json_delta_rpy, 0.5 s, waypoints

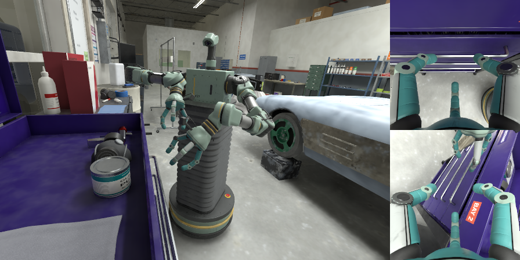R 541 69 177, 62 35 -70, 73 -58 36, 80, tips 0 -48 146, 41 24 147, -42 24 147. L 695 185 105, 51 -51 -69, -37 -86 36, 79, tips 0 48 147, 41 -24 146, -41 -23 146. Camera 1188 506 427, -84 -43 -33, -47 88 5

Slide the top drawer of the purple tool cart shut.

{"right": {"position": {"x": 0.2, "y": -0.4, "z": -0.2}, "thumb": {"thumb_x": 0.0, "thumb_y": -0.6, "thumb_z": 0.7}, "index": {"index_x": 0.3, "index_y": 0.1, "index_z": 0.0}, "middle": {"middle_x": -0.2, "middle_y": 0.2, "middle_z": -0.2}}, "left": {"position": {"x": -17.4, "y": 17.6, "z": 24.3}, "rotation": {"roll": -0.1, "pitch": 0.2, "yaw": -0.2}, "thumb": {"thumb_x": 0.0, "thumb_y": 0.3, "thumb_z": 0.5}, "index": {"index_x": 0.4, "index_y": -0.5, "index_z": -0.1}, "middle": {"middle_x": -0.5, "middle_y": -0.2, "middle_z": 0.0}}}
